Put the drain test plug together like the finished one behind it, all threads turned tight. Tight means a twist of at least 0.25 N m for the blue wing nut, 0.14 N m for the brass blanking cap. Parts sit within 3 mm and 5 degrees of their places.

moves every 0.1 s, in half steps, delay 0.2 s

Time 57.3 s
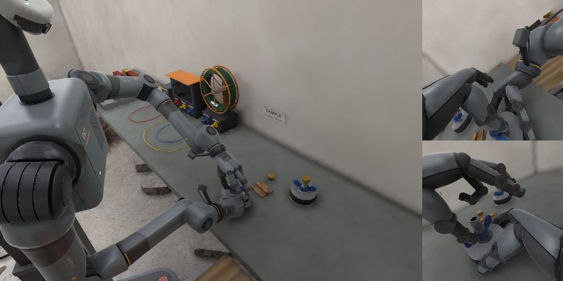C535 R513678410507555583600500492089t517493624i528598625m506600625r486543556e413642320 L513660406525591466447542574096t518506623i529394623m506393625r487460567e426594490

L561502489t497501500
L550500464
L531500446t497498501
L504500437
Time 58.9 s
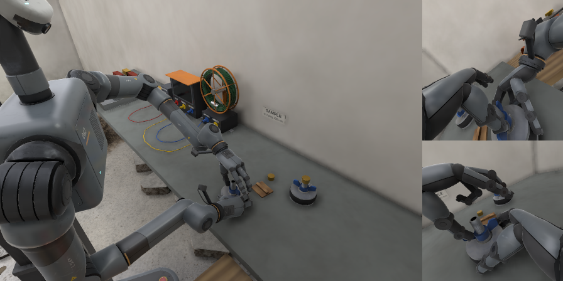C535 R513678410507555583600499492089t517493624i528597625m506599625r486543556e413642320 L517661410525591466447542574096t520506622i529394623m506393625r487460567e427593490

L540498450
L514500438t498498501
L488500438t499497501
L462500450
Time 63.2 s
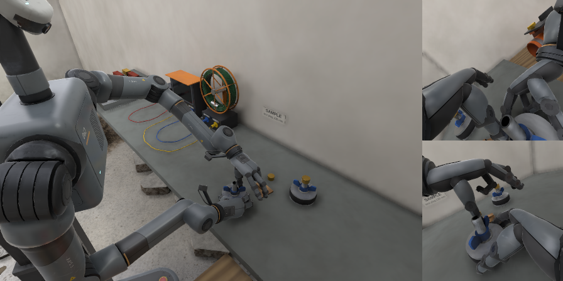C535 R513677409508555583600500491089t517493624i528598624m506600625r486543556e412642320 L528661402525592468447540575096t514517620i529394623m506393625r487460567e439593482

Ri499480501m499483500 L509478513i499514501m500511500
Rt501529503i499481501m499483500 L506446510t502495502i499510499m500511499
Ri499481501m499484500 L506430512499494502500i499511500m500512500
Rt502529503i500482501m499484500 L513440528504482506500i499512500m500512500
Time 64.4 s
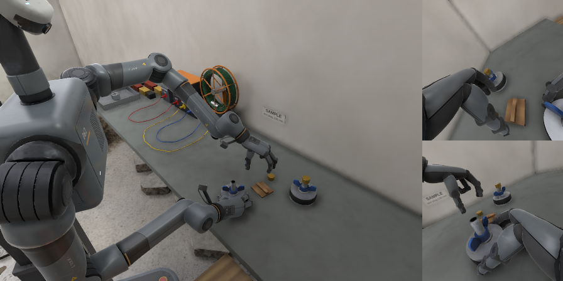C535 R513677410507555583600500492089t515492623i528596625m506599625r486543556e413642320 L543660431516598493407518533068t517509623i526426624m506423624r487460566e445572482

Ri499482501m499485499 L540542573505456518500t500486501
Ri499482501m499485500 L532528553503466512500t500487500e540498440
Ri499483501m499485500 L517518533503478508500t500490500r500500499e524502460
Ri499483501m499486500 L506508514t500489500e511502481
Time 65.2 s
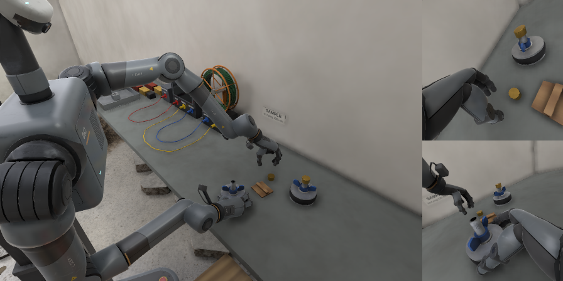C535 R513678410507555583600499493089t516492623i528596625m506598625r486543556e413642320 L554671451500600500400500492043t517485624i526425625m506425624r487460566e461566462

Ri499483501m498485500
Ri499483501m498485500
Ri499483501m498485500
Ri499483501m498485500 L501502498
Ri499483501m498485500
Ri499483501m498485500
Ri499483501m498485500
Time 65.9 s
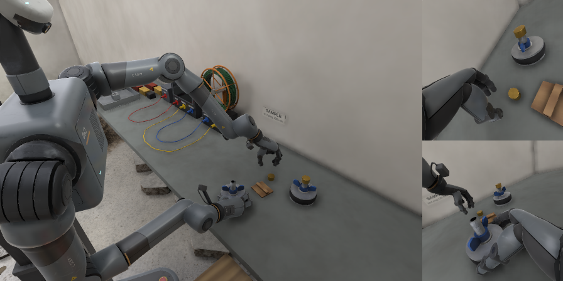C535 R513678410507555583600499493089t516492623i528596625m506598625r486543556e413642320 L554671451500600500400500492040t517482624i526425624m506425624r487460567e461567462

Ri499483501m498485500
Ri499483502m498485500 L500506487e501512503
Ri499483502m498485500 L503514470e500524500
Rt503530503i499482501m498485500 L505524458e501534494
Ri499482501m498485500 L505528453e499540493
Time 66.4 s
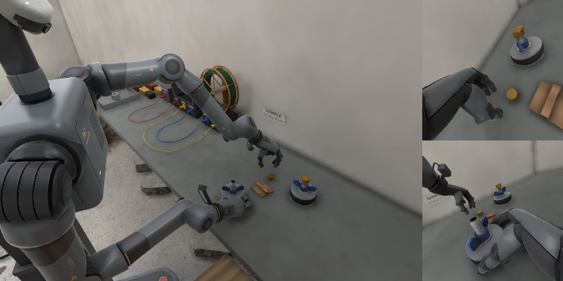C535 R513678410507555583600499493089t516492623i528596625m506598625r486543556e413642320 L554673449500600500400500492040t517482624i526425624m506425624r487460567e461567462

Ri499482501m498485500 L503530461e498546495
Ri500483501m498486500 L504528478e497538492
Ri500483501m498486500 L503518490
Ri500483501m498486500
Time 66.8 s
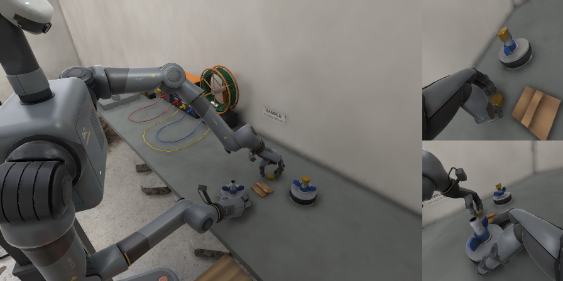C535 R513678410507555583600499493089t516492623i528596625m506598625r486543556e413642320 L554678440500600500400500492040t517482624i526425624m506425624r487460567e461576460

Ri500483501m498486500 L500502500
Ri500483501m498486500
Ri500483501m498486500 Lt500498500i500502500m500501500
Ri500483501m498486500 Lt500495500i500505500m500504500
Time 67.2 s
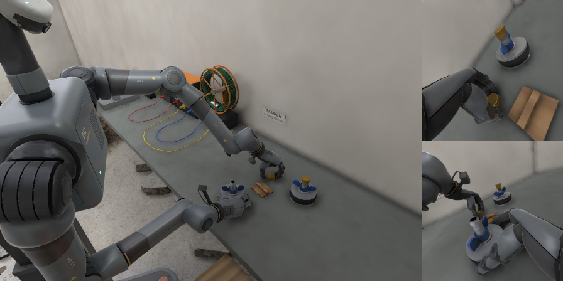C535 R513678410507555583600499493089t516492623i528596625m506598625r486543556e413642320 L554680440500600500400500492040t517482624i526425624m506425624r487460567e461578459

Ri500483501m498486500
Rt504530504i500483501m498486500 Lt500495500i500504500m500504500
Ri500483501m498486500 Lt500496500i500504500m500504500
Ri500483501m498486500 Lt500496500i500504500m500504500
Ri500483501m498486500 Lt500496500i500505500m500504500
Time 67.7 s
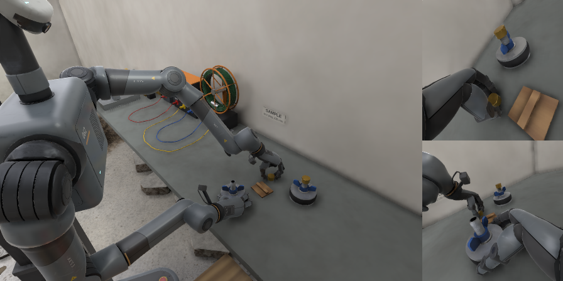C535 R513678410507555583600499493089t517492623i528596625m506598625r486543556e413642320 L555680440500600500400500492031t517477624i526430624m506429624r487460567e461579460

Ri500483501m498486500 Lt500496500i500505500m500504500
Ri500483501m498486500 Lt500501500i500499500m500504500
Ri500483501m498486500 Lt500495499i500502500m500501500r500500499
Rt503530503i500483501m498486499 L500502500t501485496i499507498m500504498r500500497
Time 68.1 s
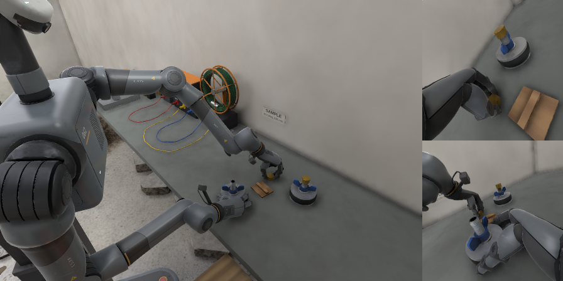C535 R513678410507555583600499493089t517492623i528596625m506598625r486543556e413642320 L555680440500600500400500492023t517474624i525434625m506434624r487460567e461579460

Ri500482501m498486499 Lt502480494i499510497m500506497
Ri500482501m498485499 L500498500m500507497r500500497
Ri500482501m498486500 L498478499500498500500t502482495i499510497m500509497r500500497
Ri500483501m498486500 L493452497500494500500r500500497
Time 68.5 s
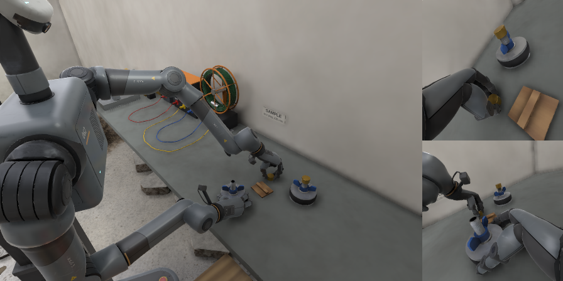C535 R513678410507555583600499493089t517492623i528596625m506598625r486543556e413642320 L554680440500600500400500492021t517472623i525435625m506434624r487460564e461579460

Ri500483501m498486500 L467432486500482500500t502482495r500500497
Ri500483501m498486500 L436424471499468502500t502480494i499511497m500509497r500500497e478426545
Ri500483501m498486500 L414428461500458500500t502478493i499512497m500511496e478428536
Rt502530503i500483501m498486500 L401436457500450500500t503475491i499513496m500512495r500499497e482442524
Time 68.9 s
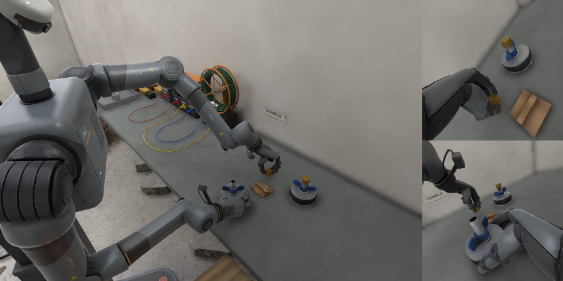C535 R513678410507555583600499493089t517492623i528596625m506598625r486543556e413642320 L549669437500600500402500483020t517472623i525435625m506434624r487460561e459571465

Ri500483501m498486500 L394448453501446503500e487454514
Ri500483501m498486500 L390460451501444503500e496464500
Ri500483501m498486500 L392474452501444503500r500499499e505482489
Ri500483501m498486500 L397484455501448503500e510494483
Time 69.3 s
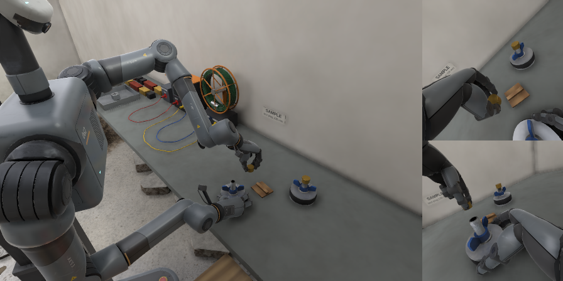C535 R513678410507555583600499493089t517492623i528596625m506598625r486543556e413642320 L528656428501600500415501448020t517471623i525435625m506434624r487459557e455558471

Ri500483501m498485500 L415494464501458503500e513504482
Ri500483501m498485500 L440502473501470503500e512508484
Ri500483501m498485499 L469504487501482503500
Ri500483501m498486499 L488504497
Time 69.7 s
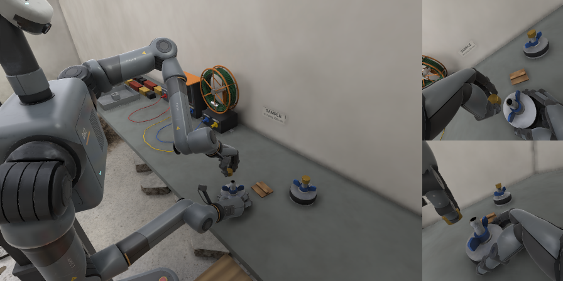C535 R513678410507555583600499493089t516492623i528596625m506598625r486543556e413642320 L508653420501600500437500422020t517471623i525435625m506434624r487458557e456556469

Ri500483501m498486500 L498502499
Ri500483501m498486500
Ri500483501m498486500 L503500499
Ri500483501m498486500 L516502490502500501500
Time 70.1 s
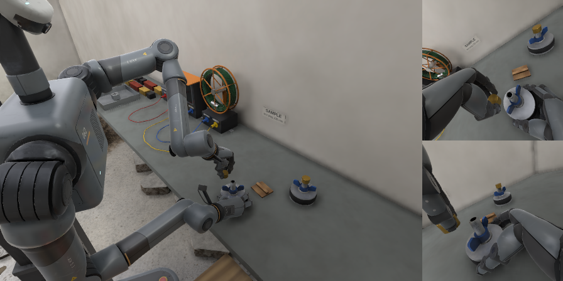C535 R513678410507555583600499493089t516492623i528596625m506598625r486543556e413642320 L505653418500600500441500419020t517471623i525435625m506434624r487458557e457557467

Ri500483501m498486500 L531504477
Ri500483501m498486500 L537506474503500504500
Ri500483501m498486500 L534508476
Ri500483501m498486500 L520506487
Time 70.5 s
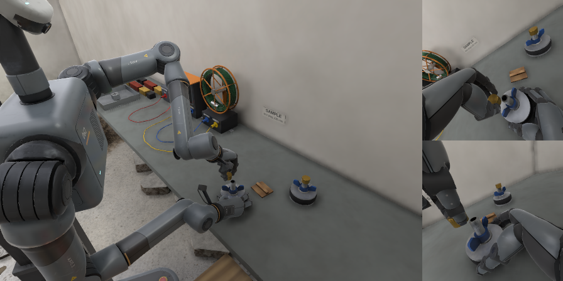C535 R513678410507555583600499493089t516492623i528596625m506598625r486543556e413642320 L509654415499600501442500419020t517471623i525435625m506434624r487458557e459558464

Ri500483501m498486500 L506502496
Ri500483501m498486500
Ri500483501m498486500
Rt503530504i500483502m498486500
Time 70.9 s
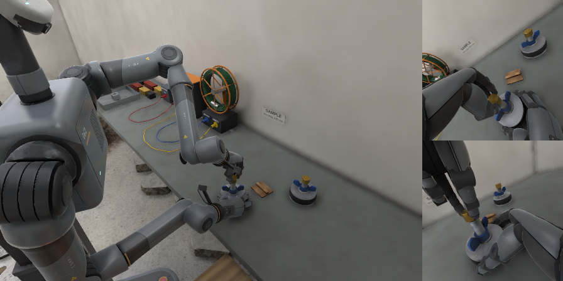C535 R513678410507555583600499493089t516492623i528596625m506598625r486543556e413642320 L513655413498600502442500419020t517471623i525435625m506434624r487458557e461560460

Ri500483502m498486500
Ri500483501m498486500 L502502501
Ri500482501m498486500 L502506501
Ri500482501m498485500 L500510500
Ri500482501m498485500 L500510500
